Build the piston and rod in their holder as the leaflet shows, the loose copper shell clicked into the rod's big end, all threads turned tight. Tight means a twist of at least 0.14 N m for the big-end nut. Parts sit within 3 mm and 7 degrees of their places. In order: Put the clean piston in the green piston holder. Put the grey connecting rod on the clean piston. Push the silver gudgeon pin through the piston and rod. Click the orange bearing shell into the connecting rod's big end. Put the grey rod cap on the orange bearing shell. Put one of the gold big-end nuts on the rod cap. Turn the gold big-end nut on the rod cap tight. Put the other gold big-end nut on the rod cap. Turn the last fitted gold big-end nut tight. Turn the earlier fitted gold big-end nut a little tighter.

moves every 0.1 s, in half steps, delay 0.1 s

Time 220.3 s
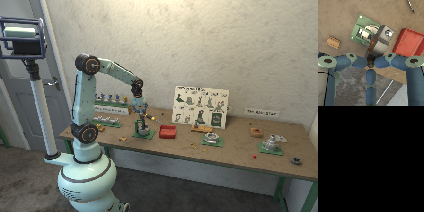C529 R463697584505599515595500469016t500484632i514508632m486508633e404586528

R500498500512478491500
R502498501502438484500
R500500500495408477500i500499499
R500502500493400476500
R500500500493400476500
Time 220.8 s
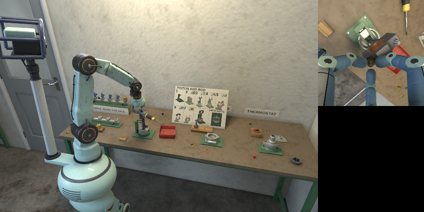C529 R463696584508597523597488519017t500484632i514508633m486508633e402585525

R500500500492398476500
R500500500492398476500
R500500500493400476500
R500500500493400476500
R500500500492398476500
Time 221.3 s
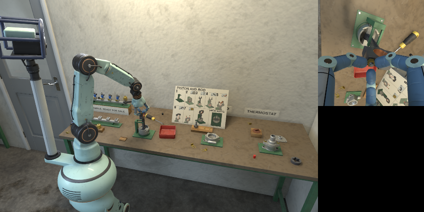C529 R463696584508597523536476590016t500484632i514508632m486508633e402585525

R500500500492400476500
R500500500493400476500
R500500500493398476500
R500500500493400476500
R502500501493400476500
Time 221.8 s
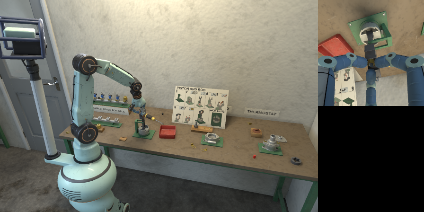C529 R463696584507597523442485580016t500484632i514508632m486508633e402585525

R500500500492400476500
R500500500492400476500
R500500500493398476500
R500500500493398476500
R499500502492402476500
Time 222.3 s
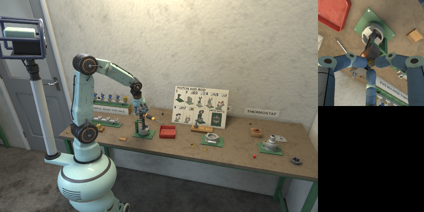C529 R463696584507597522400507498016t500484632i514508632m486508633e402585525

R497500503493438483500
R497500501496476492500
hold
hold
R501502498
R503504497500502500500
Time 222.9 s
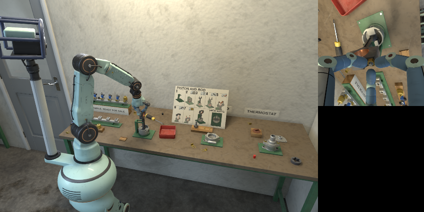C529 R463696584508597521410516461016t500484632i514508632m486508633e402585525

hold
hold
hold
Rt500505500i496498500m505497499
hold
Rt500505500i496498500m505497500
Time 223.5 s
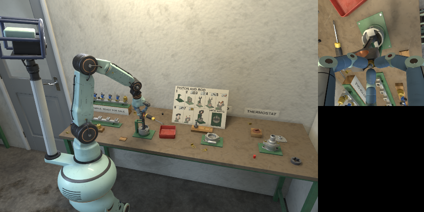C529 R463697584509597521409516461012t500487633i513507632m488507633e402585525

Rt500499500i496498500m499500500
Rt500501498i497499498m503498497
Rt500505496i493496495m508496494
Rt500508495i490495492m512494491
Rt500507495i489494491m512493491
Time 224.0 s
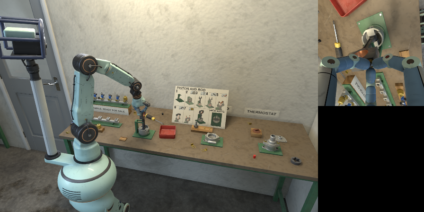C529 R463697584508597521409516461007t500489631i510505632m489506632e402585525

Rt500507496m513493491
hold
R500500500m513493490
Rt500507495m513494490
Ri491492492m514495490
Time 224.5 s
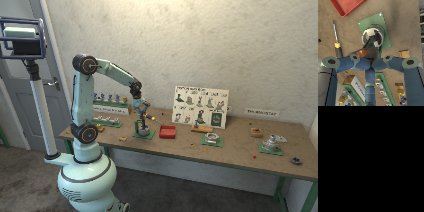C529 R463697584508597521409516461006t500490631i508507632m489504633e402585525

R500500500499506502500
R500500500504538508500
R500500500507572515500m514496490
R500500500508588520500i491491492
R500500500507592522500
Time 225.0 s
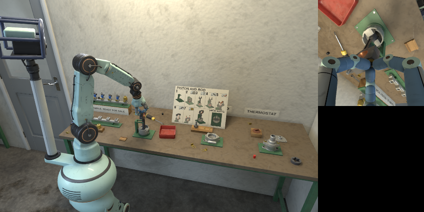C529 R463697584509597521400509497006t500490631i510507632m490505633e402585525

R502500501506592519500i490491491
R502500501506590519500t500508496i489491491m510495492
R500500500508590520500i488491490
R500502500508592520500
R500502500508592520500t500505497i491493492m504495495
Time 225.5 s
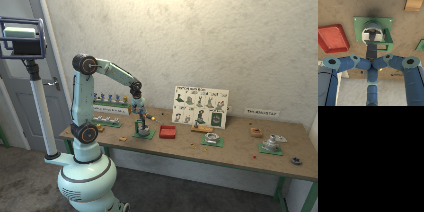C529 R463696584509597521434490574004t500490631i511506633m494507631e402585525

R500502500508590520500i490492491m504493495
R500502500507590522500t500506496i489492490m505493494
R500500500508588520500t500505497i490493491m504494495
R500500500507578517500t500506497i488493491m506493495
R500502500505566515500t500507496i490497493m507493493
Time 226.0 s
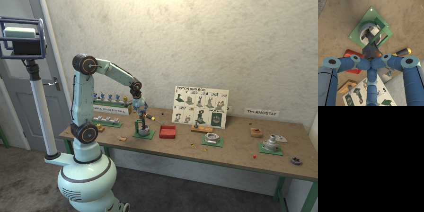C529 R463696584509597521514478597003t500491631i509503631m493506631e402585525

R500502500504558512500t500506496i491498494m506493494
R500502500504556512500t500507496i489497493m507492493
R502502501506558513500t500507495m508491492
R502500501506558513500i488497492
R500502500504558512500
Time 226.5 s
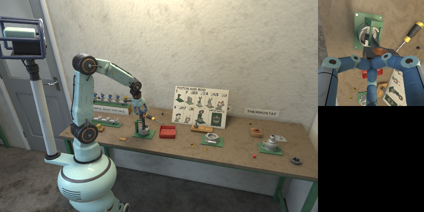C529 R463696584509597521565478573003t500491631i510503631m493506631e402585525

R500502500504558514500t500506496i490498493m505492494
R499502502504558514500t500505497i491499494m504492495
R501502503504558512500t500506497i489498493m505492495
R502502501506558513500t500507496i488497492m507492494
R502502501506556513500i488497491m507492493
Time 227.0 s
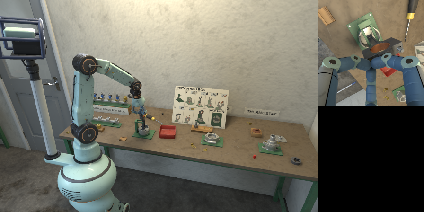C529 R463696584508598520595486526002t500491631i510503632m493505631e402585525

R502502501504558512500t500507495
R500502500504558512500
R499502502504558512500
R500502500504558512500
R502502501504558512500
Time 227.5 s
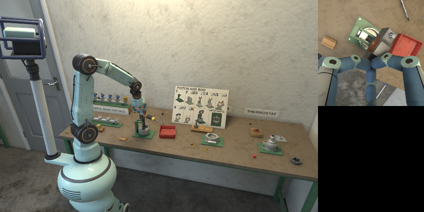C529 R463696584508597521596498472002t500491631i510503632m493505631e402585525

R502502501504558512500
R499502502506558513500i487497490m506491494
R499502502506556513500
R502502501504558512500
R502502501504558512500
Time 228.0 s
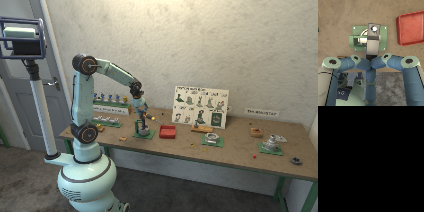C529 R463696584508597521567510426003t500491631i510503632m492504631e402585525

R500502500504558512500
R500502500504558512500
R500502500506558513500
R500502500506558513500
R500502500504558514500
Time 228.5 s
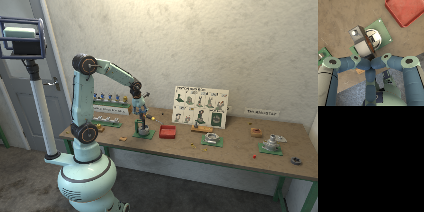C529 R463696584509597521516520403003t500491632i510503631m492504631e402585525

R501502503504556514500
R502502501504558512500
R500502500504558512500
R500502500504558512500
R500502500504558512500
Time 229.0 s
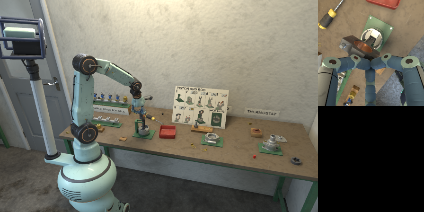C529 R463696584508597521461522411003t500491632i509503631m492503631e402585525

R500502500504558512500
R500502500504554512500
R500502500504532508500t500508494i489496492m507493495
R500502500501512503500
hold
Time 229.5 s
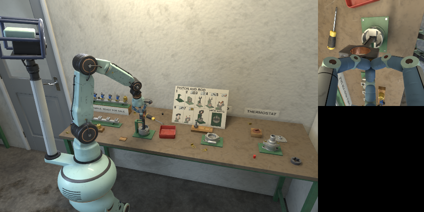C529 R463696584508597521426520436002t500491632i509503631m492503632e402585525

hold
R502500501495498502500t500506495i491497494m505494496
R503498499490496505500t500502498i497499498m502498498
R502498501492498504500t500499500i501500500m499501500
Rt500497500i503502500m497502500
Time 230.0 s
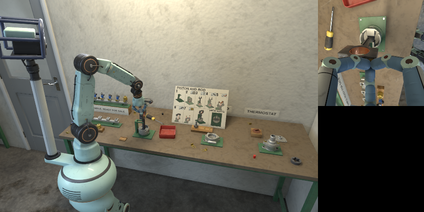C529 R463696584506598516426515434003t500491632i509503631m491503632e403586526

Rt500495500i505502500m496503500
Ri503502500
Rt500497500i502502501m497502500
Rm498502501
Rt500499501i501502502
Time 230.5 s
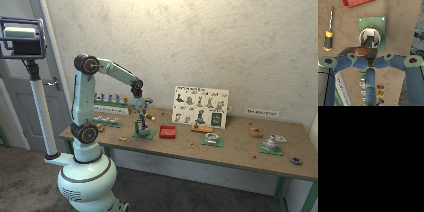C529 R463696584506599516426515435013t500485632i513506631m487507632e403586526

Rt500499501
R500504500
R500506500
R500506500
hold
hold
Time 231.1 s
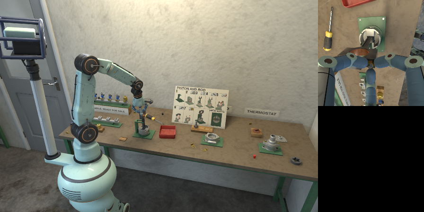C529 R463697584506598516426515435015t500485632i513507633m486507632e404586527

hold
Rt500505500i496498500m504498500
hold
Rt500505500i495498500m505498500
Rt500499500i495498500m499500500
R500500500t500503498i495497497m505497497
Rt500509493i488493489m513493489
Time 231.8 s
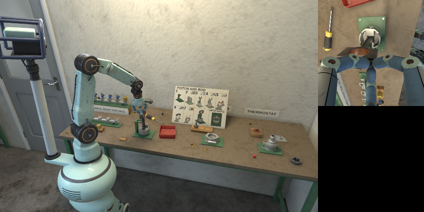C529 R463697584506598516426515435008t500488633i510506634m488506634e404586527

Rt500512491i486492486m517491486
hold
Rt500512491i486491487m518491485
Ri487491488m518492486
hold
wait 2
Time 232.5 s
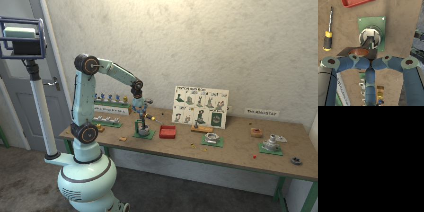C529 R463697584506599516426515434007t500489633i508506632m488506633e404586527

hold
R500500500500498500500
R500500500498492499500
R500500500498492499500
hold
Ri488491489m518493486
hold
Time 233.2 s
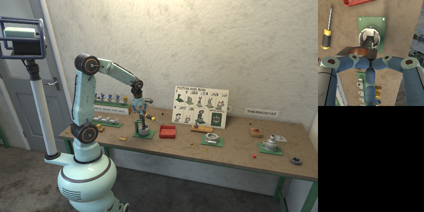C529 R463697584506599516429515431007t500489633i508506632m488506633e404586527

hold
R500496500497500501500t500506496i494495495m510496494
R500494500493500502500t500499500i499500500m501500500
R502492501493498502500t500498500i502501500m498501500
R500494500494490500500t500496500i504503500m496502500
R500498500493456495500t500496500i505503500
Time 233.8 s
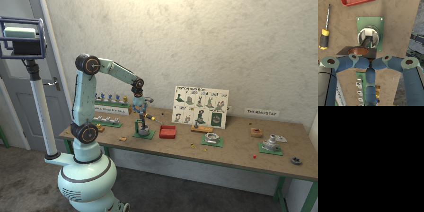C529 R463696584504599512430511430009t500487633i509506632m487506633e405586528

R499500502494416492500m499501500
R499500502495398490500
R498500499495394490500i501500500
R498500499497392490500
R500500500497394490500
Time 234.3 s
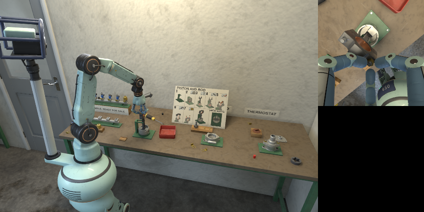C529 R463696584504599509505509401016t500484633i513508632m485507633e405586528

R500500500497392490500
R500500500497394490500
R500500500498392489500
R500502500497400490500
R500504500498438495500
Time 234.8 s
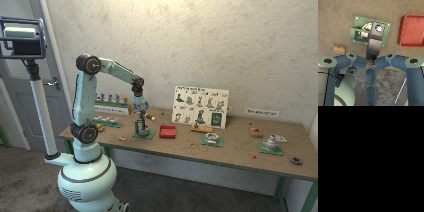C529 R463696584504599510588501452016t500484633i513508632m485507633e405586528

R502508501499478497500
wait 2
Ri501500501
hold
Rt500505500i497498501m505498500
hold
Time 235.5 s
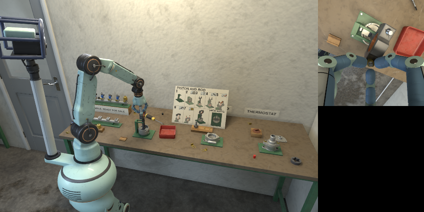C529 R463697584504600509595499469016t500484633i513508632m486507633e406587529

Rt500505500i496497501m505498500
Rt500499500i498499500m505497500
Ri500499499m505497499
Rt500501499i499499499m501500499
R500502500t500508495i490495493m508496493
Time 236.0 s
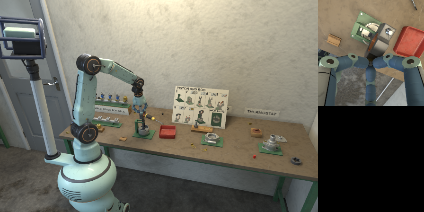C529 R463697584504600509595499469008t500486633i511506633m492504633e405587529

Rt500514491i483490486m515492486
Rt500516488i479488481m519490482
R500502500t500518487i478487479m520489480
Rt500517487
Ri479486479
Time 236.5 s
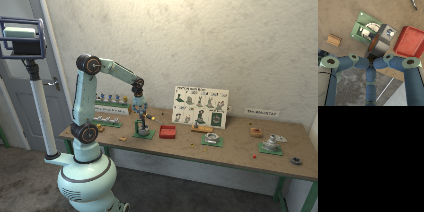C529 R463697584504599509595499469007t500488633i510507633m491505633e405587529

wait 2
R500502500500502500500
R500502500499512502500
R502502501501522503500
R502502501501526503500
R502502501501526503500
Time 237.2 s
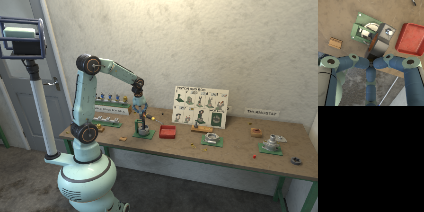C529 R463697584504599510591501459007t500488633i510507633m491505633e405587529

R501502503501526503500
R499502502501528503500
R499502502499528502500
R501502503499526502500
R502502501501528504500
